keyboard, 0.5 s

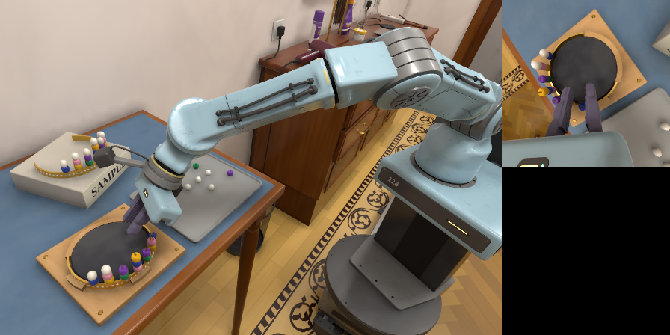R -164 428 384, -52 80 -30, -50 0 87, 20. Camera 1289, 6 61 79, 99 -10 0

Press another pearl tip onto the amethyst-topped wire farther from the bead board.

> d21 f11 w112 i2 e4 l3
